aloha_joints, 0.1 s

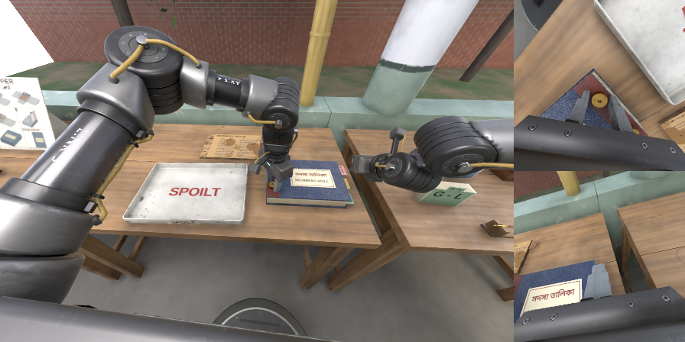R joints 114 45 -119 132 -59 -49 -14, 577 -276 123, 82 4 -58, 5 -100 0, 0. L joints 110 -3 -109 90 -70 20 131, 501 -8 62, 0 0 -100, 78 62 0, 35. Torso joints 624. Base. Head 6 46. Camera 130 8 501, 69 7 -72, 10 -99 0
[1.920, -0.045, -1.909, 1.570, -1.214, 0.349, 2.291, 0.32, 1.998, 0.793, -2.080, 2.307, -1.026, -0.850, -0.251, 0.00, 0.624, 0.000, 0.000, 0.000, 0.100, 0.799]

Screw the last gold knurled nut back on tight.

[1.899, -0.038, -1.877, 1.566, -1.251, 0.328, 2.706, 0.00, 1.998, 0.793, -2.080, 2.307, -1.026, -0.851, -0.251, 0.00, 0.624, 0.000, 0.000, 0.000, 0.100, 0.799]
